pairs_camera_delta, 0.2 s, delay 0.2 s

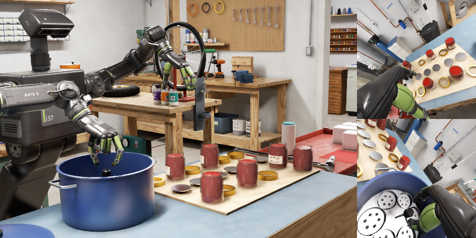R -208 121 1333, 5 99 14, 96 -1 -27, 41, tips 14 17 124, 23 73 125, 5 73 125, -10 42 58, -22 41 52. L -7 -121 1762, 2 98 17, -84 -7 54, 96, tips 15 12 123, 21 -106 124, 4 -106 125, -13 -107 122, -28 -104 102. Base. Camera 1383, -3 -98 -17

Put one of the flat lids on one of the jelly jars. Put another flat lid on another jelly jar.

R: position x=-1 y=-56 z=-9 rotation rx=+0.1 ry=+0.0 rz=+0.2 grip=+55 thumb thumb_x=+0 thumb_y=-28 thumb_z=-1 index index_x=+0 index_y=+31 index_z=+0 middle middle_x=+1 middle_y=+31 middle_z=+0 ring ring_x=+0 ring_y=-1 ring_z=+8 little little_x=+0 little_y=-2 little_z=+8 | L: position x=+0 y=+0 z=+0 | base forward=+0 left=+0 turn_left=+0.0
